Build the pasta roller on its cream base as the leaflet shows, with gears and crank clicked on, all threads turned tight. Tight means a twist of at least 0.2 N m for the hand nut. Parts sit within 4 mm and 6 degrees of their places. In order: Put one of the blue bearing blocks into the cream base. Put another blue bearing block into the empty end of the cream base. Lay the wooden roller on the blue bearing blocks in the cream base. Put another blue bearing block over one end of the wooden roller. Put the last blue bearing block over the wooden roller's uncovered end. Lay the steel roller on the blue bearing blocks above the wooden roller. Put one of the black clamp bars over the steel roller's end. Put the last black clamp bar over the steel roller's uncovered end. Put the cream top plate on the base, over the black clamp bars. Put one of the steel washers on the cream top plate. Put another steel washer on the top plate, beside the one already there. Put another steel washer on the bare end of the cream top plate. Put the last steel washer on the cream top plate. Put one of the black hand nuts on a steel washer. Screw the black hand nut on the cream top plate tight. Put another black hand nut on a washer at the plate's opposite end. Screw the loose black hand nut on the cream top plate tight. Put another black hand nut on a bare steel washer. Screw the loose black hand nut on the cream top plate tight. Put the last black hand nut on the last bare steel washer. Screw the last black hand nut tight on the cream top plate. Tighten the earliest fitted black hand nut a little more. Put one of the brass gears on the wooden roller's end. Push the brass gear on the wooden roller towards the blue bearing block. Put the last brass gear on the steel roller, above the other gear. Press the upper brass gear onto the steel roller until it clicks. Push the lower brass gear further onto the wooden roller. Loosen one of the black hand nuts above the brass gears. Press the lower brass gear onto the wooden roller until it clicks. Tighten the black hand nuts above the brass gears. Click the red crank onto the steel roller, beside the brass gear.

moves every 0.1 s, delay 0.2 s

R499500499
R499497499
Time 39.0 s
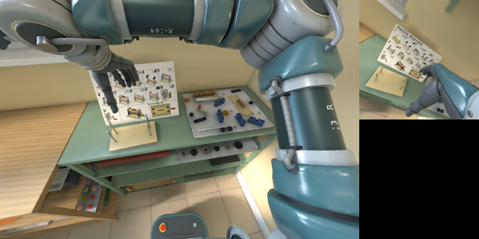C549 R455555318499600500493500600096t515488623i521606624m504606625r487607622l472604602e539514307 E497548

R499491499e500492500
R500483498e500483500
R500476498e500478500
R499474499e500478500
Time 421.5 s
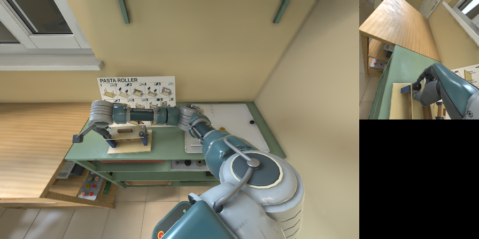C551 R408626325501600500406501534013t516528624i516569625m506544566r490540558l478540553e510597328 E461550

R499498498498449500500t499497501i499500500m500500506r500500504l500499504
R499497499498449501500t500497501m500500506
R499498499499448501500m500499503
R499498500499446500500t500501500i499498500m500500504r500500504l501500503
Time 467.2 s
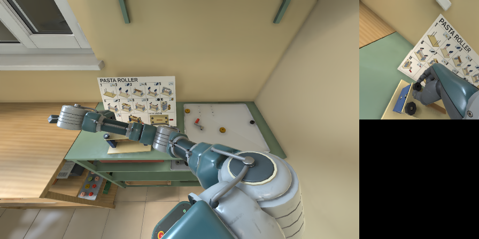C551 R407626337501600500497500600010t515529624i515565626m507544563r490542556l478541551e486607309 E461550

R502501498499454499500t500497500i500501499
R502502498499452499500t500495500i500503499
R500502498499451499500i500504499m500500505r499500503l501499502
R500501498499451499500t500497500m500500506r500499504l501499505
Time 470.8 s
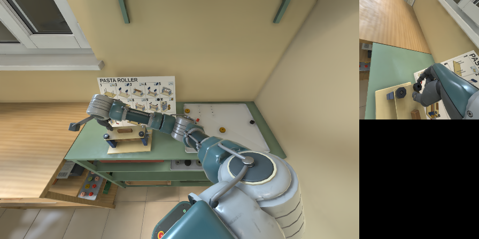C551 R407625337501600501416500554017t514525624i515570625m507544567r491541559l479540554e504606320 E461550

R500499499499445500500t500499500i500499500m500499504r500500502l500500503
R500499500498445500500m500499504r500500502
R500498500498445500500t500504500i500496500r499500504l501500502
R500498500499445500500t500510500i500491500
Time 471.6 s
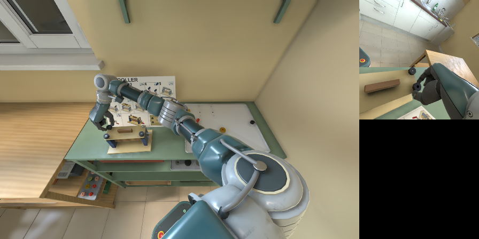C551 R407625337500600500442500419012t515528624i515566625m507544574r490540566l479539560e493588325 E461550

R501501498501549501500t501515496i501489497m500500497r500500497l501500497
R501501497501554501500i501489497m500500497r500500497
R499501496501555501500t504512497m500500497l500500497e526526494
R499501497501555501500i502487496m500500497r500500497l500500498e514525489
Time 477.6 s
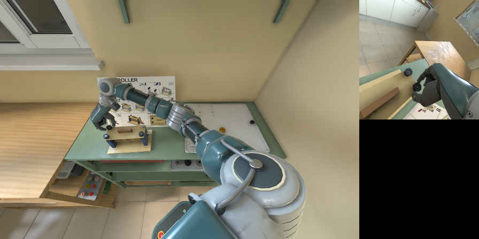C551 R407626337500600501423501436015t515526625i515568626m507543574r490540566l479539559e500594326 E461550

R501500498501509500500t500505498i500495499r500500499
R501501498501537500500t500512496i501491497m500500497r500500497l500500498
R501501498501552501500t501517495i502487495
R500500497501554501500t503515496m500500497r500500497l501500497
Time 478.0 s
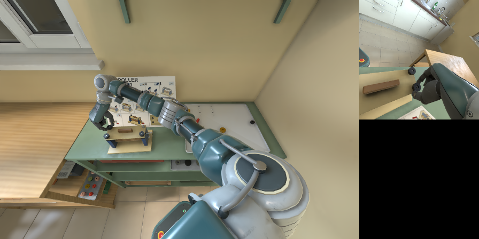C551 R407626337501600501432501427010t515528625i515564626m507543574r490540566l479539559e493589325 E461550

R499500496501554501500i502486496m500500497r500500497e522526493
R499500497501555501500m500500497r500500497l501501498e511526487
R499499497501555501500m500500497r500500497l500500498
R499499497502556501500
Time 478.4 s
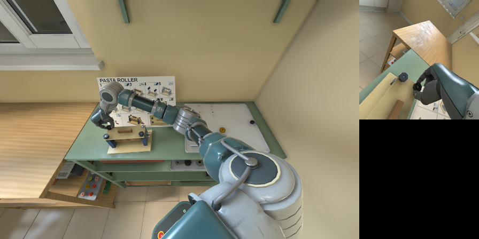C551 R407626337501600500400501497009t513530624i515564625m507544570r490540562l479539556e507600325 E461550

R498499497502557501500t504513496m500500497r500501497l500500498
R499499498502557501500e470504484
R499498498502557501500t505513496m500500497r500501498l500501498
R498497498502558501500
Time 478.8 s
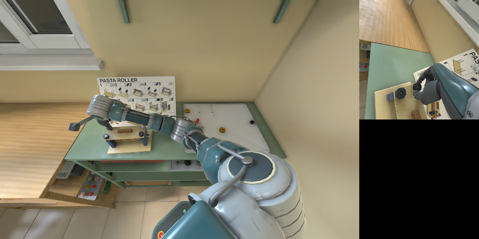C551 R407626337500600500430500571008t513531624i515564625m507544567r490540559l479540554e504607319 E461550

R498497498502547501500m500501498r500501498l500501498e461493481
R499497498501525500500
hold
R499497498m500501499r499502499l500501500
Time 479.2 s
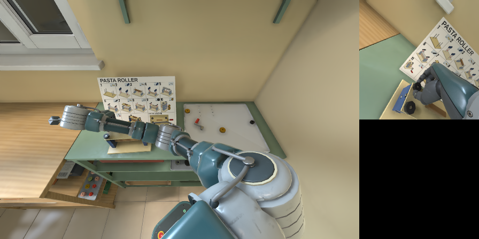C551 R407626337500600500495500600009t514530624i515564626m507544564r490541557l478541552e489607311 E461550

R498497498501500500500
hold
Rt502507498i501492498
R499496498t500501500i500499500r500499500
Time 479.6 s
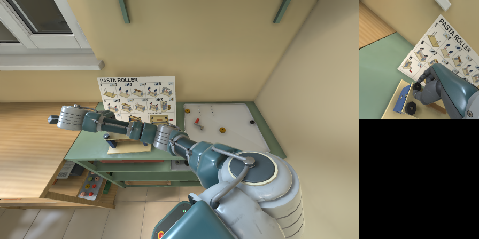C551 R407626337500600500497500600009t515530624i515564626m507546563r490543556l478542551e487606310 E461550

R499496498500491500500t500499500i500501500
R499497498500473500500t500499500i500501500
R501500498500458499500t500498500i500501500
R502501498499452499500t500497500i500502500
R501501498499451499500t500495500i500505499m500499504r500500502l501498502
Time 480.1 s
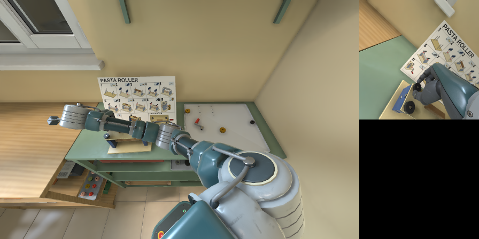C551 R407625337500600501479499598012t515529624i515567626m507546563r490542556l478542551e491607312 E461550

R500501498499451499500i500504499m499499506r500499506l500499503e530492519
R500501498499451499500t500497500i500502500m499500506r500499505l501498505
R500500499499452499500m500500506
R500500500499452500500m500500503r500500502l500500502
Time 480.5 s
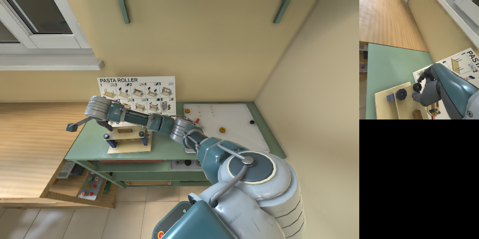C551 R407625337501600501420500560018t515524624i515571625m507545566r490541558l478541553e504606320 E461550

R500499500498451500500m500500502r500500502l500500502
R501499500498451500500m500500502r500500502
R500499500499452500500r500500502
R500499500499452499500t500505500i500493499m500499503r500500503l501499502
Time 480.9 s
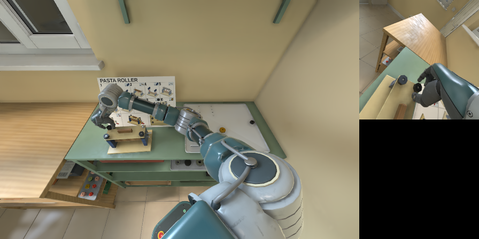C551 R407626337501600501400501493019t514523624i515571626m506544571r490541563l478540557e508600326 E461550

R499498499499451499500t500510500
R500498499500460500500t500504500i500494500
R500498499500479500500i500496500
R501500498500504500500t500499499i500496500
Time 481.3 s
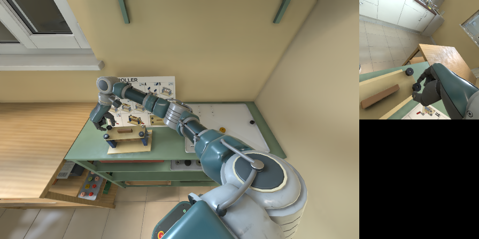C551 R407626337501600500429501429012t515528624i515566625m507543574r490541566l479539559e495590325 E461550

R501501498501531500500t500504499
R501501498502549501500t501511498i501493498m500500498r500500498l500501498
R501500498501555501500t502515497i502488496m500500497r500500497l501500497
R500501497501555501500t502514496i502486495m500500497l501500497e527524496
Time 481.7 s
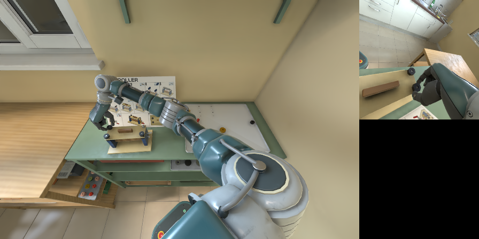C551 R407626337501600501428501431011t515527624i515564626m507543574r490541566l479539559e496591326 E461550

R499501497501554501500t503514496i503484495m500500497r500500497l501501497
R499500497501554501500m500500497r500500497l501500497
R499500497501555501500i502486496m500500497l500500498e492517486
R499499497502557501500m500500497r500500497l500500498
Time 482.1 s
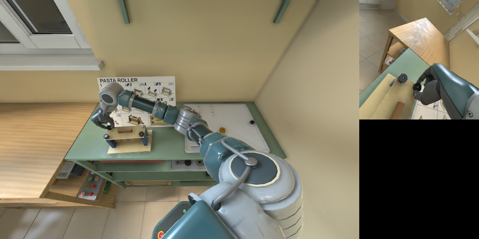C551 R407625337501600500400501504009t513530624i515564625m507544571r490541563l479539556e508601325 E461550

R499498498502557501500
R499498498502557501500t504513497i502485495m500500497r500501497l500501498
R499498498501557501500
R499497498501551500500t503509498i502490497r500500499
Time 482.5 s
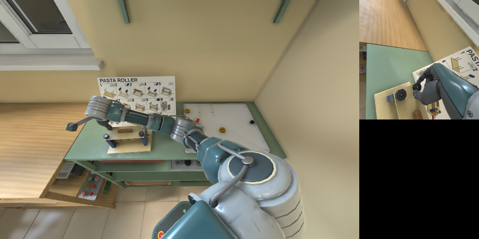C551 R407626337500600500435500576009t513530624i515564626m507544567r490540559l479540553e502607318 E461550

R499497498501530499500t500502499i500498499m500500501r500499501l500500501
R499497498501503499500t500499500i500501500m500500502e495495501
R500498498501474499500t500498500i500501500l500499501e520500515
R501500498500453498500t500498500i500501500
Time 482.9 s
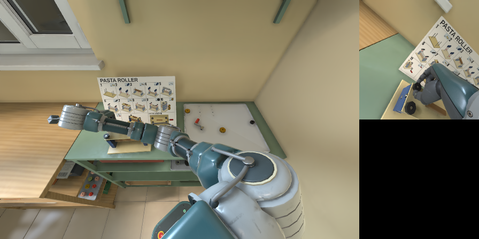C551 R407626337500600500496500600009t513530624i515565626m507544566r490541558l479540552e488607309 E461550

R502501498499444498500t500497500i500502500
R501501498499443499500t500495500i500504500m500500502r500500502l501500502
R500501498499443499500t501496500i500504500m500499503l501500504
R500501498499443499500i500502500m499500505
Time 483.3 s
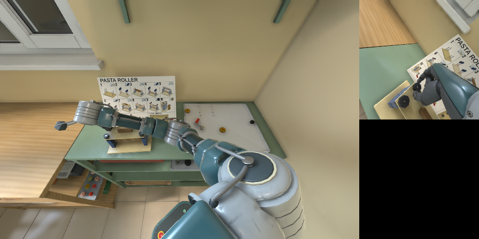C551 R407625337500600501443500582013t513527624i515568626m507544567r490540559l478539553e499607317 E461550

R500500499499444499500m499500504r500500502l500500504
R500499500499445499500t501499500r500500502l500500502
R500499500498445500500m500500502r500500502l500500502
R500499500498445500500t501502500i500496499r500500504
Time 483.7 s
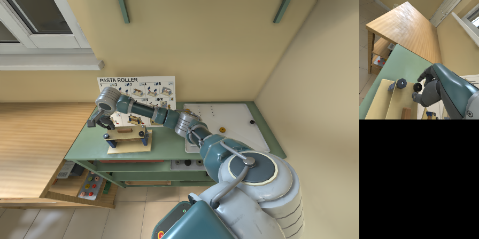C551 R407625337501600501401501514018t514524624i515571626m506543572r490540561l479539557e508602324 E461550

R500498500499445500500t500508500i500494499
R499498499499448500500t500510500i500494500
R500498499499466500500t500504500
R500499498500491500500t500498500i500496500
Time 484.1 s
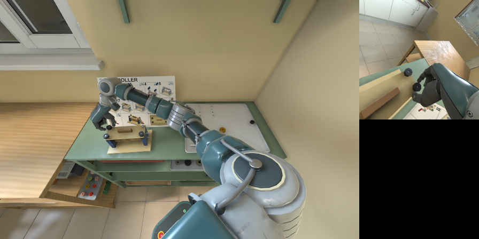C551 R407625337500600501422501438015t515526624i515568625m506543574r490540566l479539559e498592326 E461550

R501500498501521500500t500501500
R501501498502544500500t500507498i500495498r500500499
R501501497501554501500t501513497i501490497m500500497r500500497l500500498
R500501497501554501500t502516496i502486496l501500497
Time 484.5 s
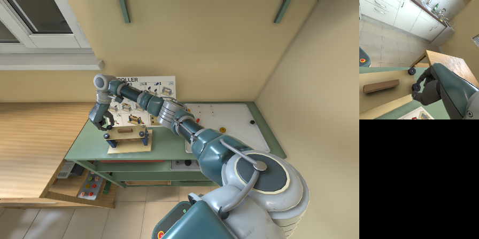C551 R407625337500600501433501426012t515527625i515564625m506543574r490540566l479539559e494590325 E461550

R499500497501554501500t503514496m500500497r500500497e520521494
R499500497501554501500m500500497r500500497l501501498
R499500497501555501500m500500497r500500497l500500498
R499499498502556501500m500500497r500500497l500500498
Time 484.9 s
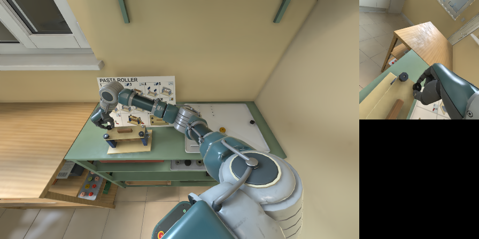C551 R407625337501600501400501495009t514530624i515564625m506543571r490540563l479539557e508600325 E461550

R499499498502557501500m500500497r500500497l500500498
R499498498502558501500
R499498498501558501500m500500497r500501498l500501498
R499497499501556500500
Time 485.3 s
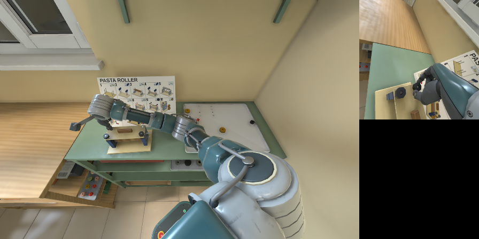C551 R407626337500600500428500570009t514530624i515565625m506543567r491540560l479540554e503606319 E461550

R499497498502538500500
R499497498502516499500i502485495m500501498r499501499l500501499
R500497498
hold
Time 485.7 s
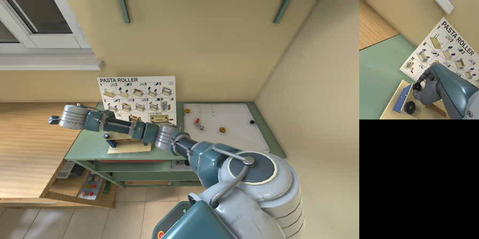C551 R407626337499600500494500600009t514530624i515565625m506543564r491541558l479541552e488607310 E461550

Rt503511497i502488496m500501500r500501499
R500497498500500500500t501504499i501495499
R500498498499499500500t500499500i500501500m500500501r500499500
R500499498499484500500m500499500r500499501
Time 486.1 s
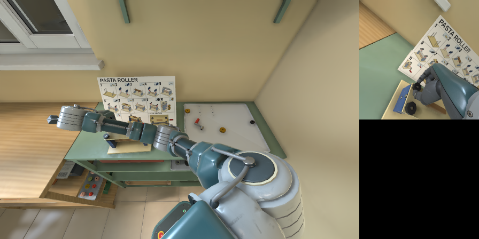C551 R407626337500600501497499600010t515530624i515565625m506545563r490542557l478542552e487606309 E461550

R500500498499465499500t500498500i500501500
R501501499499454499500t500497500i500501500e536501521
R501501499499452499500t500495500i500503500m500500501l500500501
R501501498499452500500t500495500i500504499m500499505r500500503l500500503
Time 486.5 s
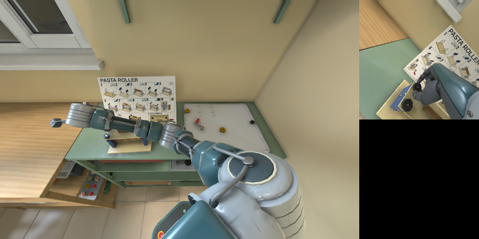C551 R407626337501600500464500593012t515528624i515567626m506544563r490541557l478542552e492607313 E461550

R500501497499451500500m500499507l501498505
R500501498499451500500i500501500m500499507l500499503
R501501499499452500500m500500506r500499505
R501500500499452500500m500501504l500500502
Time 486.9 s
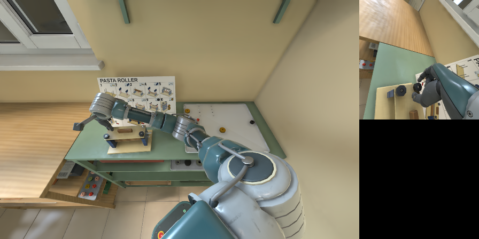C551 R407626337501600500411501546018t514523624i515571625m506543569r490541560l479540555e505606321 E461550

R500499500499451499500m500500502r500500504
R500499500498451499500m500501501r500500502
R500499499498451500500t500501500i500498500l501499502
R500499499499452500500t500506500i500492500r500500501
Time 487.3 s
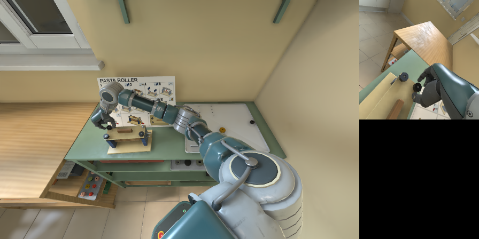C551 R407626337501600501403501477019t514523624i515571625m507543573r490540565l478540557e507600325 E461550

R500498500500453500500t500505501i500496500
R500498499500467500500t501505500i501494499r500501500
Rt500501500i500496500
R501501498500516500500t500502499i500498499
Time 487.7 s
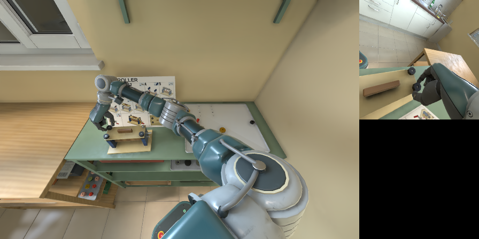C551 R407626337500600500439500420012t515527625i515566626m507544574r490540566l479539559e493589325 E461550

R501501498501541500500t501508498i501494498m500500499r500500499l500500499
R502501498501553500500t502514497i502489497m500500497r500500497l500500497
R500501497501555501500t503514496i502487496
R499500497501554501500t503512497i502486496m500500497r500500497e524523495
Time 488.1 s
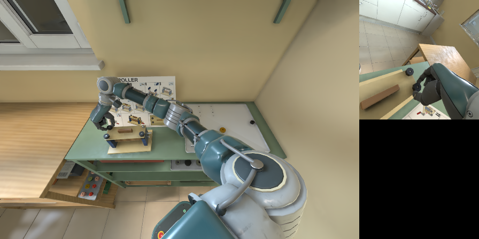C551 R407626337501600500417501444010t514529624i516564625m507544573r490540565l479539559e498593325 E461550

R499500497501554501500i502485496m500500497r500500497l501501498
R499500497501555501500i502486496m500500497l501501498
R500500497502556500500t504512497m500500497r500500497l501501498
R499499497502557500500m500500497l500500498
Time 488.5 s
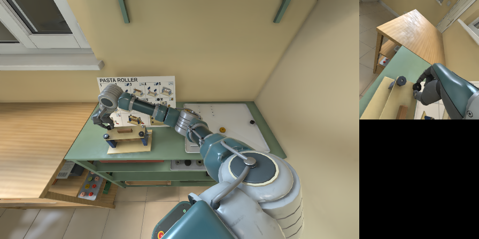C551 R407625337500600499402500521009t513530624i516564625m507544569r490540561l479540555e508602324 E461550

R499499498502557500500m500500497r500501497l500500498
R499498498502557501500
R499498498501558501500i501487496m500500498l500500499
R500497498501544500500t503506499i500494498m500500499
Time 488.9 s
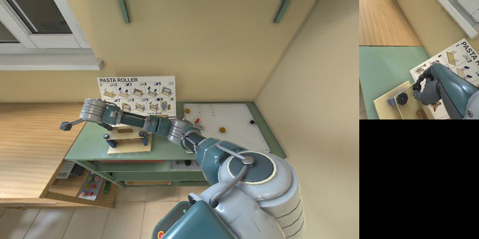C551 R407626337500600499449501586009t512530624i516564625m507544565r490541558l479540553e500607318 E461550

R501498498501521499500t502500500i499500500m500500501r500499501l500500501
R503498499501491498500t499497500i500501500
R503499498500464498500t499497500i500501500
R503500499500448499500t499497500i500501500e540502522
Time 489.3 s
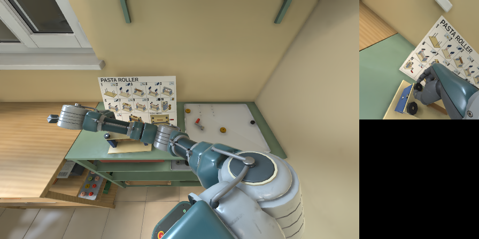C551 R407626337499600499494500600010t513530624i516566626m507544565r491541558l479540553e488606310 E461550

R502501499499443499500t500496500i500502500
R500502498499443499500t501495500i500504499m500500504r500500502l500500502
R499501498499443499500t502496500m500500506l500499504
R500500498499443500500i499502500m500500506r499501504
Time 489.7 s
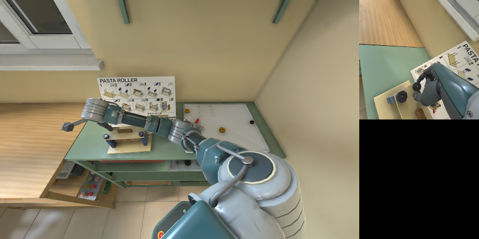C551 R407626337501600500428501570015t513526624i516569626m507544566r491540559l479540553e501607318 E461550

R500499499499444500500i499500500m499500504r499500504l501499504
R500498500499445500500m499500503r500500504l500500502
R500498501499445500500r500500502l500500502
R499498500498445500500t501504500i500496500r500500502l500500501
